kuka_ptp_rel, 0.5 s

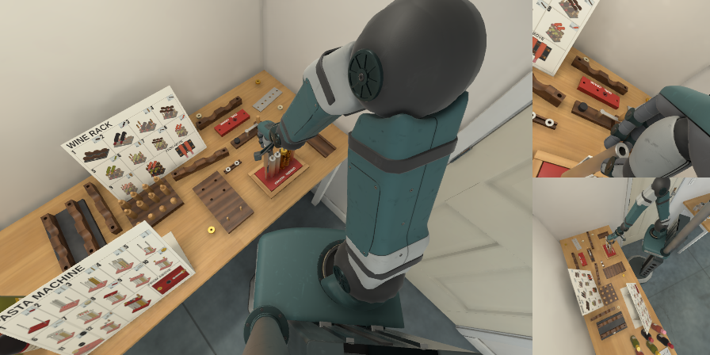R joints -26 19 138 -16 1, 443 205 271, 1 2 -100, 90 43 2, 8, tips 15 34 124, 24 57 125, 6 58 125. Torso joints 798. Base. Head 4 64. Camera 2 177 929, 44 3 -90, 6 -100 0

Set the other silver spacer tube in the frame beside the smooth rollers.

PTP_REL {A1 -0.16, A2 17.46, A3 -3.09, A4 -14.42, A5 0.13}
GRIP(0.0)
